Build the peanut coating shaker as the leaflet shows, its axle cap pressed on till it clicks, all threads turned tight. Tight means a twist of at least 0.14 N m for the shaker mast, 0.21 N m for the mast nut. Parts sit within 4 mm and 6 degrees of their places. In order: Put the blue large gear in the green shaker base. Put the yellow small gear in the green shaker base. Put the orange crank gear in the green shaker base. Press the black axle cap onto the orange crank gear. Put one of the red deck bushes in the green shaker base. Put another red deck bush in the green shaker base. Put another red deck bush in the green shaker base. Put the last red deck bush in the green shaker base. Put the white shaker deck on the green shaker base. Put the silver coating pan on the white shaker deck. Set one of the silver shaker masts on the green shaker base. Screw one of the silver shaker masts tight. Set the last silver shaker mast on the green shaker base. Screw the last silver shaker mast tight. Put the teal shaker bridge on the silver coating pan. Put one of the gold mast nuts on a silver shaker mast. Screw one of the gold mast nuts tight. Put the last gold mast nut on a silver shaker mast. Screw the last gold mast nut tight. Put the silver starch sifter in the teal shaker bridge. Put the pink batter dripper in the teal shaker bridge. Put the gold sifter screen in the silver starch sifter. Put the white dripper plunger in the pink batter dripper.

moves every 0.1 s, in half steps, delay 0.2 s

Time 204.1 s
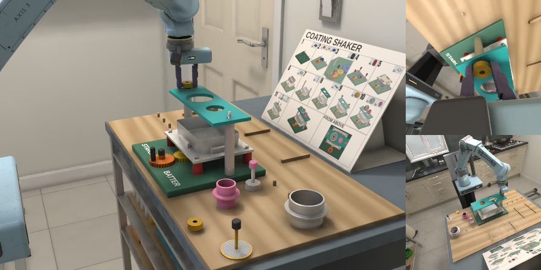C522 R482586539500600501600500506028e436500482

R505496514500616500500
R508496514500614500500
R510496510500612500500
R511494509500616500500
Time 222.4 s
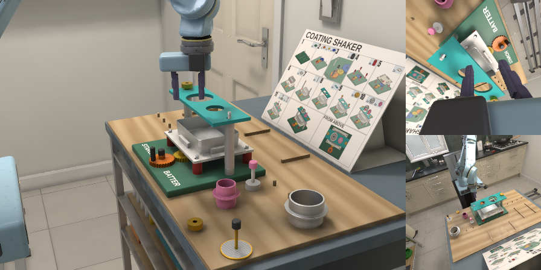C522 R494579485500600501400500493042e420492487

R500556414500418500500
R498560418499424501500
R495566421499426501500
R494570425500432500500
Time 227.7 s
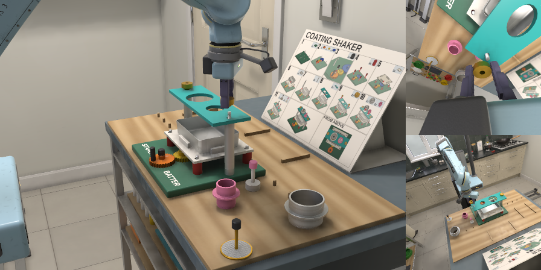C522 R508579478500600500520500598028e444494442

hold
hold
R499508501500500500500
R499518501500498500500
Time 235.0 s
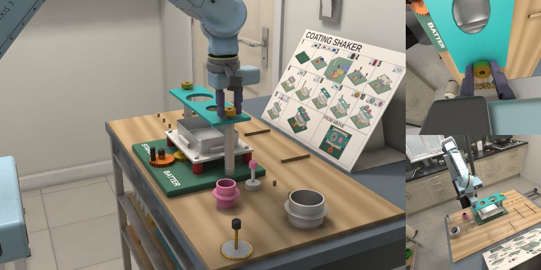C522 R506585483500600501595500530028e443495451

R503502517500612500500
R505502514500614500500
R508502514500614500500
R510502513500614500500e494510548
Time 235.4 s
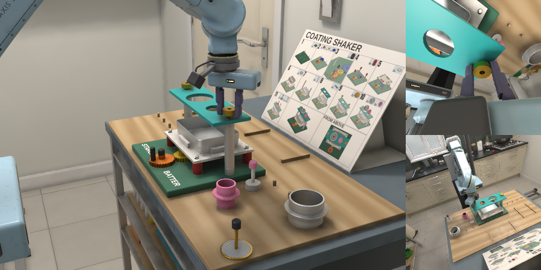C522 R507586486500600501586500449028e441494460

R511500511500616500500
R513500507500616500500
R513500504500616500500
R513500502499614499500
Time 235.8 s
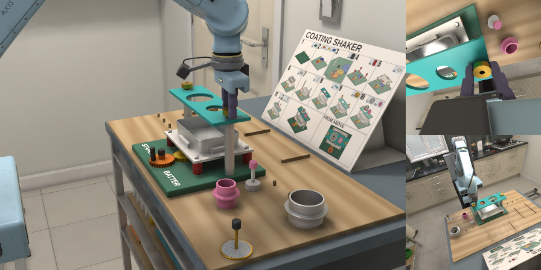C522 R509586487500600501517501401028e440496469

R511500500499614499500
R509500497501616499500
R507498496501618499500
R506498494500618500500
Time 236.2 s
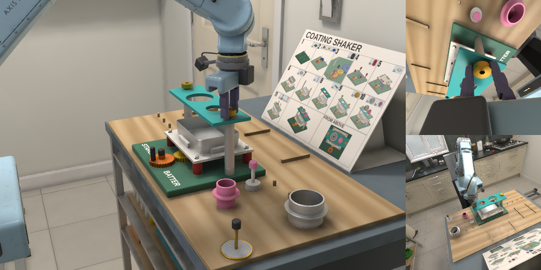C522 R512586486500600500437500422028e440499477

R501498493501616499500
R499498493501616499500
R497498494501614499500
R494498494501614499500
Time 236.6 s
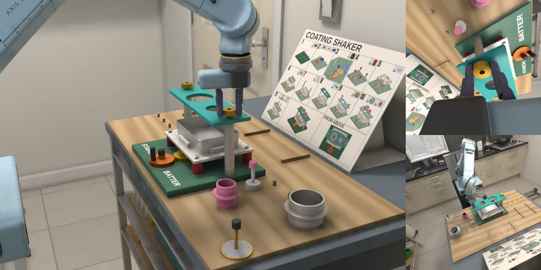C522 R513586483500600500400500499028e439503484

R490496496501616499500
R489496497503618497500
R487496501503616497500e482530551
R484496504500616497500
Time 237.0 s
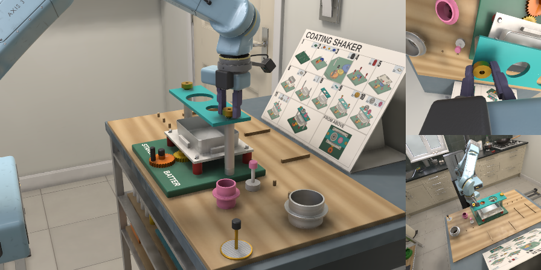C522 R512586481499600500434499575028e437507492

R484496507501614499500
R487496510501590499500
R493494510501542499500
hold
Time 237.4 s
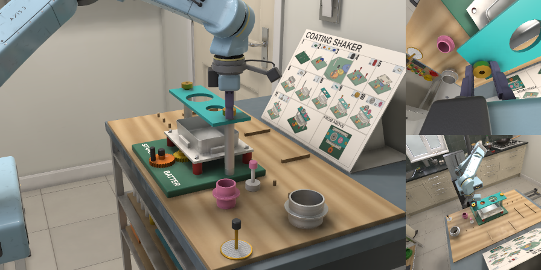C522 R510587479500600500513500599028e434515502

hold
R497494508501498499511
hold
R498496510
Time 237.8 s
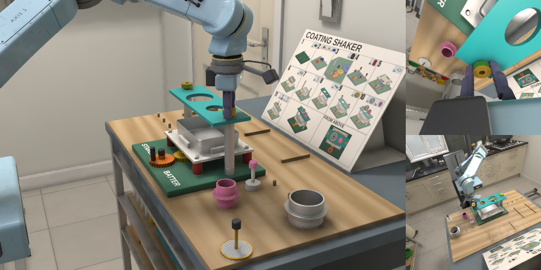C522 R509587480500600500524500597028e434517505

hold
R503500509501490501500
R507498504501450501500
R513496502501408501500
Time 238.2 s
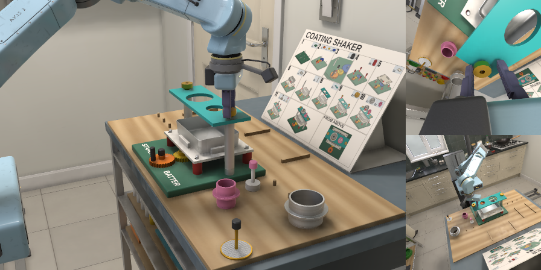C522 R509586480500600500523500597039e433516505

R516496504500386500500
R517498509500382500500
R515500513500380503500
R513500516500382503500
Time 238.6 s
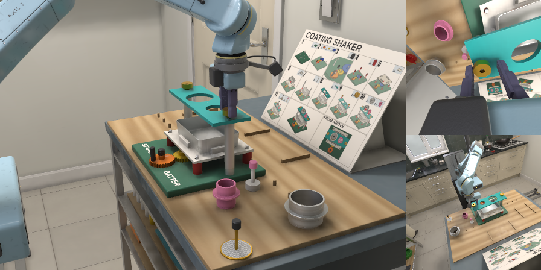C522 R511586480501600500458500591039e435511498

R510500516501380501500
R505500517500384500500
R503500517500384500500
R500502517499384501500
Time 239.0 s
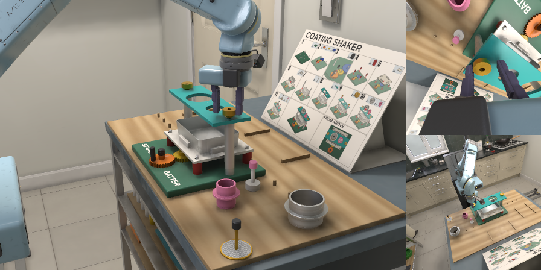C522 R514585483500600501404500527039e438505488

R496500516499386501500
R491500514499386501500
R487500513500386500500
R487502510501386501500
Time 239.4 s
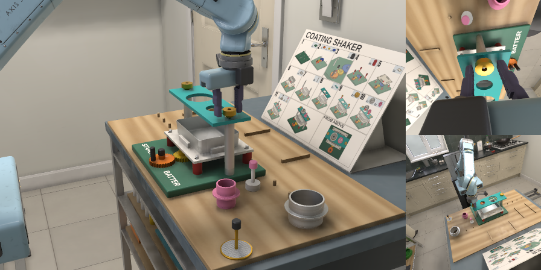C522 R513585487500600500418500443039e439502481

R484500507499384501500
R483502503499386501500
R482500498500384500500
R483500494500386500500
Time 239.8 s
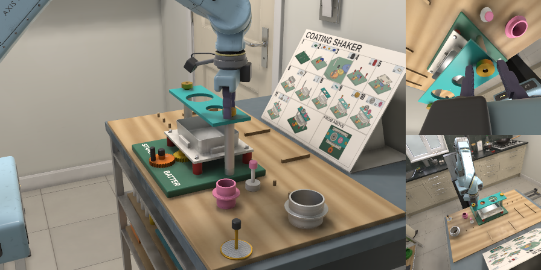C522 R510585489500600500490500400039e440498473

R483500491500384500500
R486502489499384501500
R490502484499386501500
R493500484501386501500
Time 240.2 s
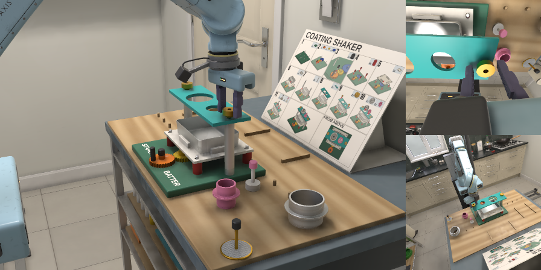C522 R506585487500600501570500428039e440495465

R495500483501388501500
R499500482500390500500
R504500484500390500500
R507500485500388500500e512504469
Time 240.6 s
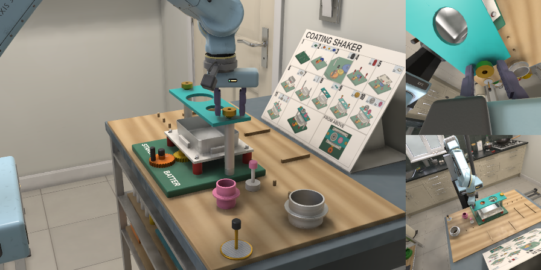C522 R505585484500600500600500504039e441494456

R510502485500390500500
R511502489501390501500
R514502492501392501500
R517500497500392500500
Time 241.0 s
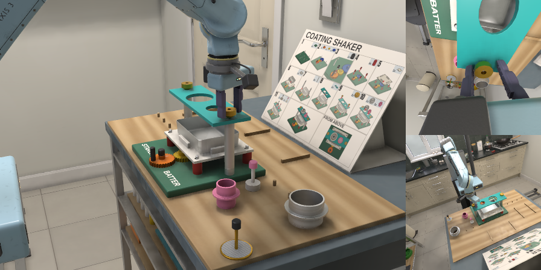C522 R507585481500600500563500577039e444495448

R511500503500420500500
R504500501500462500500
R501500501
hold
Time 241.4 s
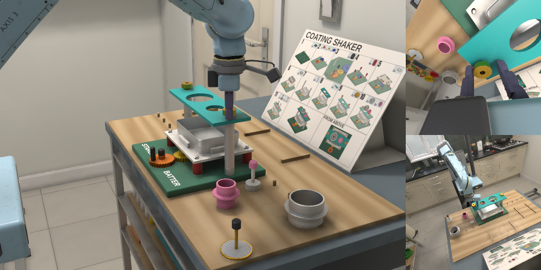C522 R510585480500600500502500600039e448498442

R501500501500502500461
hold
hold
hold
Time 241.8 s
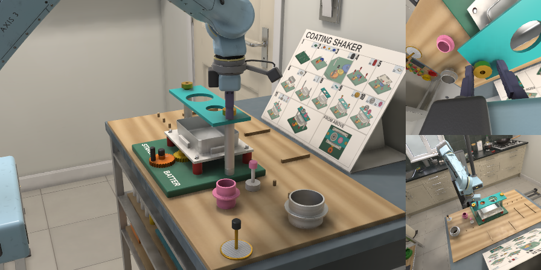C522 R510585480500600500502500600036e448498442

hold
hold
hold
R496500501500526500500
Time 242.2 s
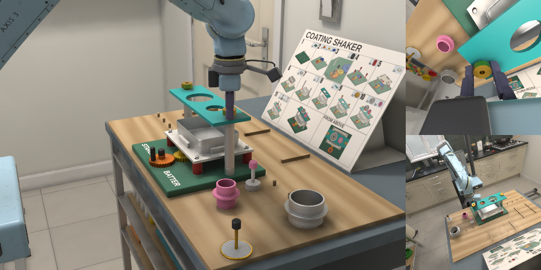C522 R510585480500600500502500600029e448498442

R490500504500570500500
R487500507500598500500
R489500508500608500500
R489500511500608500500
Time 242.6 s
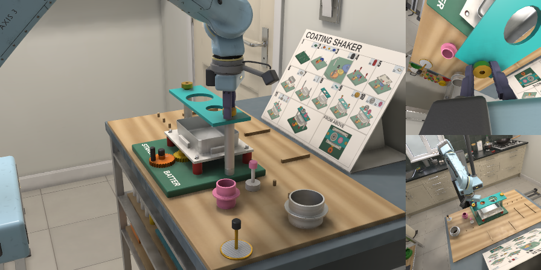C522 R508585481500600500535500594028e447497444

R491498514500610500500
R493498515500612500500
R496498516501612499500
R500498517501610499500
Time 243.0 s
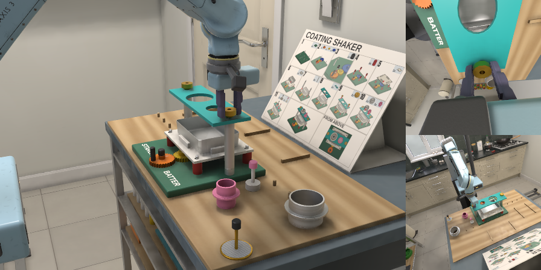C522 R506586482500600500592500539028e444495451

R503498517500612500500
R505498517499616499500
R508498514499616499500
R510496513500614500500
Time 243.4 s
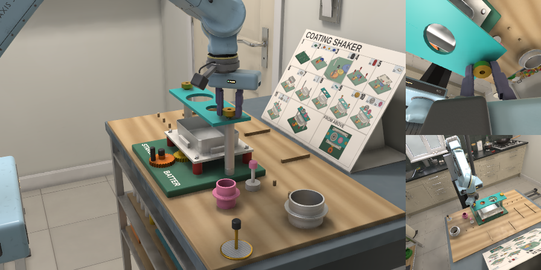C522 R507586485500600501590500457028e441494459

R511496511501614499500
R514496509500618497500
R514496506499616499500
R513496502500614500500
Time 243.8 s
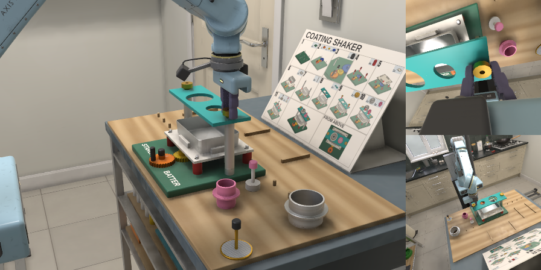C522 R509586487500600501526501403028e440496467

R511496500500616500500
R511494497500618500500
R509494494501614499500e492516541
R507494493501616499500
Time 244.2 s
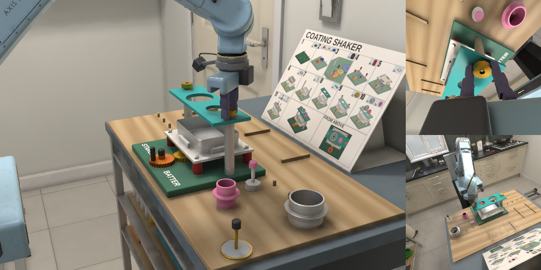C522 R512586487500600500443500418028e440499475

R504494493500618500500
R500494492501616499500
R499494490501616499500
R494494491501616499500
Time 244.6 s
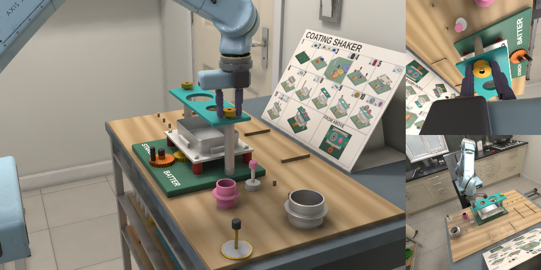C522 R513586484500600500401500490028e439503483

R490492493501614499500
R489492494501618499500
R486492497501616499500
R483492500501616499500
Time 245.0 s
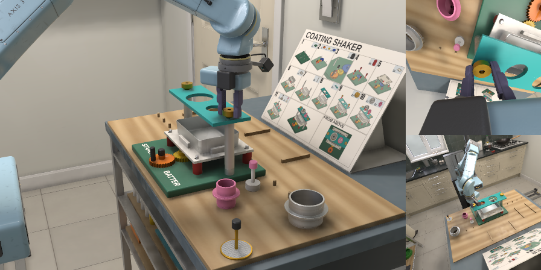C522 R513587481500600500428500569028e437507491

R482492504501614499500
R483492508501606499500
R487490510501562499500
R493490510501520499500
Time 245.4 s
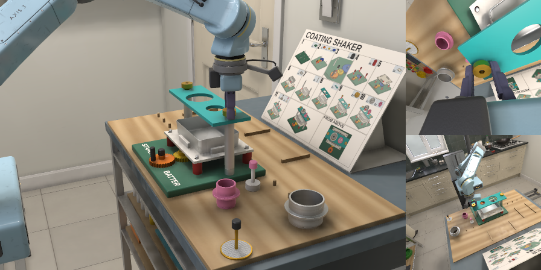C522 R510587480500600500506500600028e435513501

hold
hold
R496492510501498501511
hold
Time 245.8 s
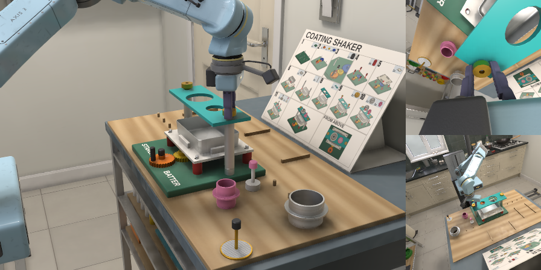C522 R509587479500600500524500597028e434516504

R498494510503498500500
hold
R501498507503488500500
R507498504501446501500
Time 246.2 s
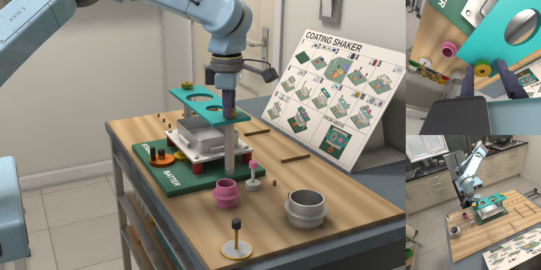C522 R509586480500600500524500597039e433516504

R514498503500404500500
R517500506500386500500
R517500509501382501500
R515500513500382503500
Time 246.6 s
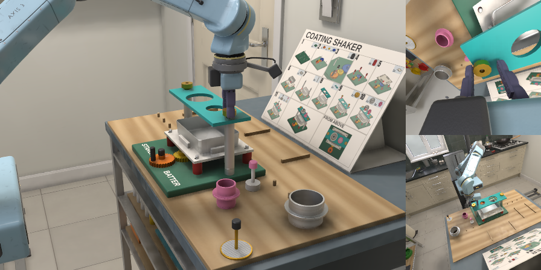C522 R511586480500600500477500597039e435512499

R513500516499380501500
R508500517500382500500
R505502517501382501500
R501502516500384503500
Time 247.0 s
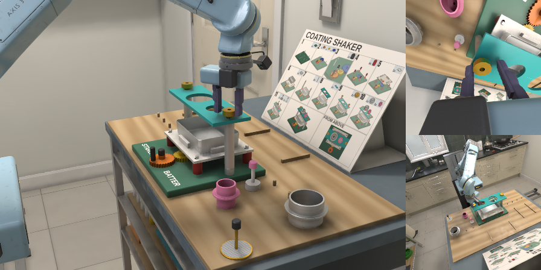C522 R514586482500600500411500545039e438506490

R498500516499384501500
R496500516500384500500
R491500514500386500500
R489500511499384501500
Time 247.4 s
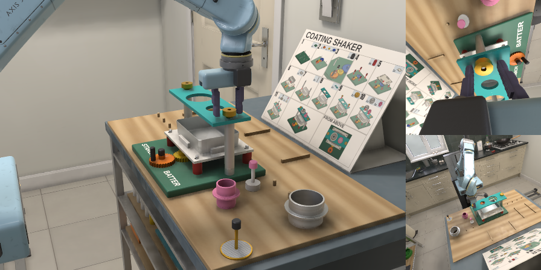C522 R514586486500600500408500461039e439502482

R486500508499386501500
R483500505500386500500
R483502503500388500500e498486472
R483500500499384501500e499486470
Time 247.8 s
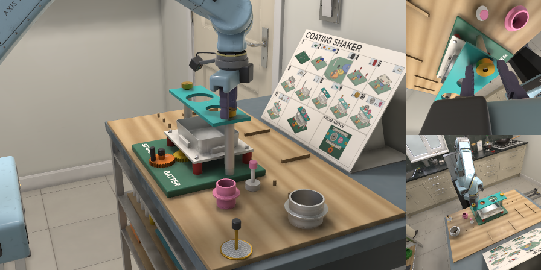C522 R511586488500600500471500404039e440499474

R483502494499384501500e502486465
R486500489500386500500e502486462
R487500487500384500500
R490500487500386503500
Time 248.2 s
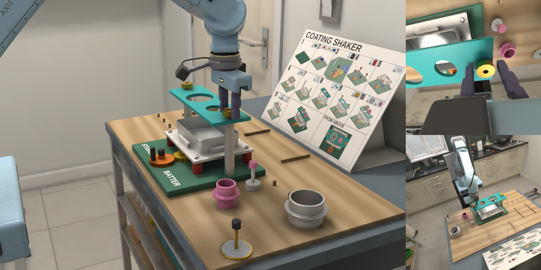C522 R507586488500600500554500416039e440496467

R492500483500388503500
R496500482500388500500
R500500483501388499500
R504500484500390500500
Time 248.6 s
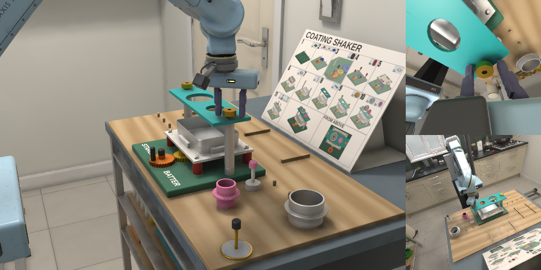C522 R505586485500600500599500486039e441494459

R506502483500392500500
R509502486501390501500
R511502489501390501500
R514502495500392500500
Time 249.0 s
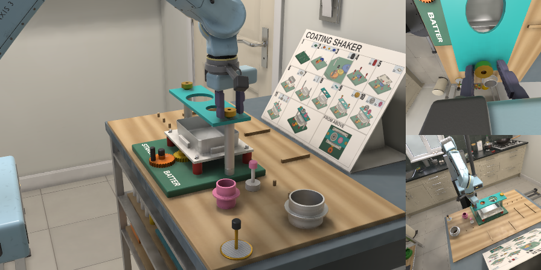C522 R506586481501600500577499563039e443494450

R516500499500396500500
R511500500500422500500
R506500500500466500500
hold
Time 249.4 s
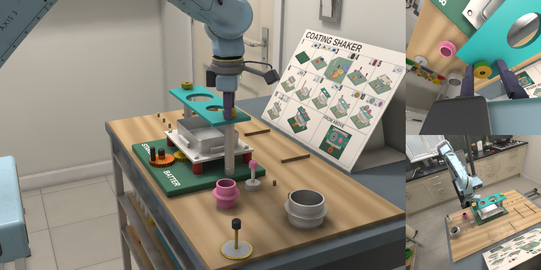C522 R509586480500600501510499600039e447497443

hold
R501500501500500500461
hold
hold
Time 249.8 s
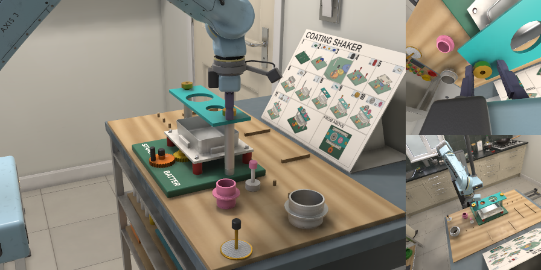C522 R510586480500600500502500600039e448498442

hold
hold
hold
R499500501500502500500
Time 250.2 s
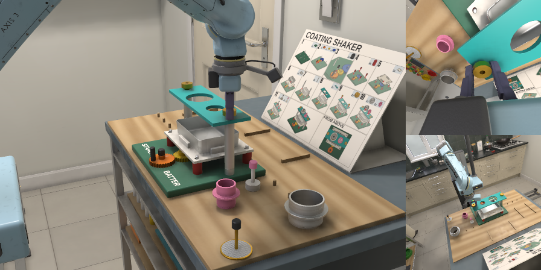C522 R510586480500600500501500600029e448498442

R496500501500528500500
R491500503500570500500
R489500506500598500500
R489500508500606500500
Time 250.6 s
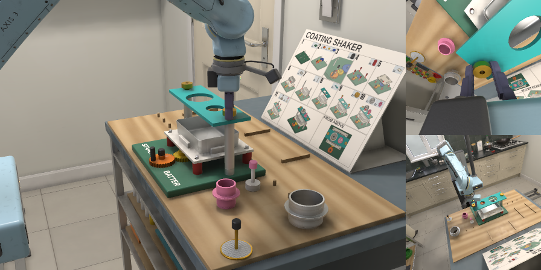C522 R509586480500600500517500599029e448498443

R489500511500608500500
R491500514500608500500
R494500514500610500500
R496498516500610500500
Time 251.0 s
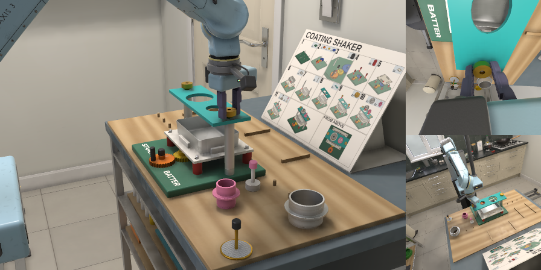C522 R507586482500600500582500557029e445495449

R500498517500612500500
R503498517500612500500
R505498517499616499500
R508498514500614497500
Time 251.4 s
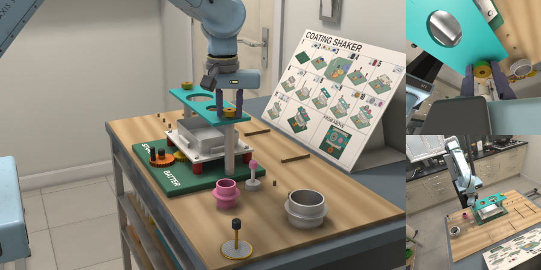C522 R506586485500600501597500477029e442494457

R510498513501616499500
R513496510500614500500
R514496509500616500500
R513496504500616497500
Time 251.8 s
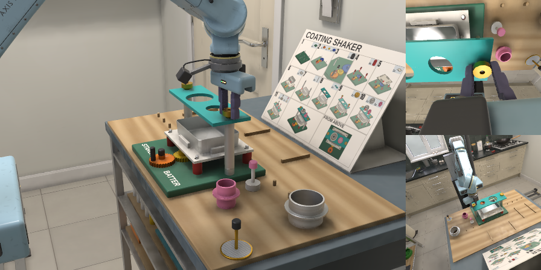C522 R508586487500600501546501411029e441495465

R513496502499614499500
R513496499500614500500
R511496497500616500500e494518542
R509494494500616500500
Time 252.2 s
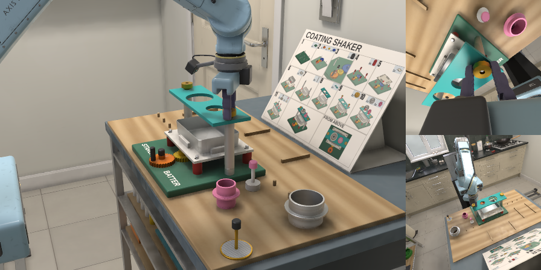C522 R511586487500600500462500407029e440498473

R507494493501614499500
R503494492501618499500
R500494492501616499500
R497494491501616499500
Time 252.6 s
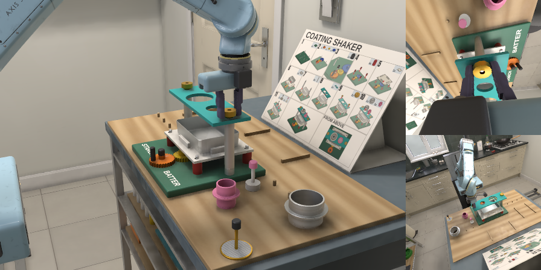C522 R513587485500600500405500469029e439502481

R494494491501616499500
R492492494501614499500
R489492497501616499500
R486492500501616499500
